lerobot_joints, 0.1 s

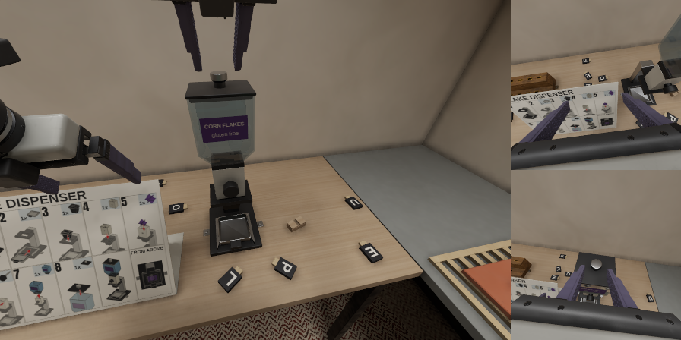R joints 135 16 -90 90 -91 89 -106, 523 -24 516, 73 1 -68, 1 -100 -1, 52. L joints 131 55 -107 124 -93 79 -111, 482 220 332, 56 1 -83, 2 -100 0, 128. Torso joints 378. Base. Camera 155 -16 562, 79 -15 -59, -19 -98 0
{"right_j1.pos": 135.3, "right_j2.pos": 16.4, "right_j3.pos": -89.7, "right_j4.pos": 89.9, "right_j5.pos": -91.2, "right_j6.pos": 89.1, "right_j7.pos": -106.5, "right_grip.pos": 41, "left_j1.pos": 131.5, "left_j2.pos": 54.9, "left_j3.pos": -107.0, "left_j4.pos": 123.7, "left_j5.pos": -92.5, "left_j6.pos": 79.0, "left_j7.pos": -110.7, "left_grip.pos": 100, "t1.pos": 377.7, "forward.pos": 0.0, "left.pos": 0.0, "turn_left.pos": 0.0}

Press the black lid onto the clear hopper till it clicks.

{"right_j1.pos": 139.0, "right_j2.pos": 16.6, "right_j3.pos": -86.8, "right_j4.pos": 89.9, "right_j5.pos": -87.7, "right_j6.pos": 93.0, "right_j7.pos": -106.5, "right_grip.pos": 72, "left_j1.pos": 131.5, "left_j2.pos": 54.9, "left_j3.pos": -107.0, "left_j4.pos": 123.7, "left_j5.pos": -92.5, "left_j6.pos": 79.0, "left_j7.pos": -110.7, "left_grip.pos": 100, "t1.pos": 377.6, "forward.pos": 0.2, "left.pos": 0.0, "turn_left.pos": 0.0}
